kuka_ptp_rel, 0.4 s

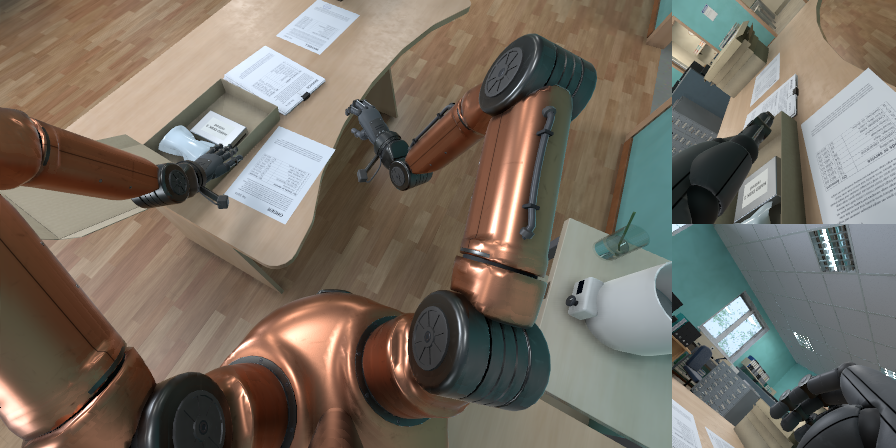R joints 24 55 1 112 -39 -72 -9, 584 -206 943, 74 23 -63, 62 12 78, 32, tips 13 17 104, 18 62 105, 3 62 105, -10 63 102. L joints 3 40 -3 121 -18 -21 -17, 504 125 920, 11 -6 -99, -90 41 -12, 23, tips 47 -87 62, 22 -119 84, 3 -127 88, -15 -122 82. Torso joints 161. Camera 41 -16 1529, 43 -12 -90, -26 -97 0

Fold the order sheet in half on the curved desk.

R: PTP_REL {A1 5.91, A2 20.51, A3 -0.51, A4 -23.83, A5 -14.82, A6 -17.33, A7 3.44}
R: GRIP(34.1)
L: PTP_REL {A1 0.94, A2 11.34, A3 6.53, A4 -10.70, A5 -7.74, A6 1.11, A7 -1.00}
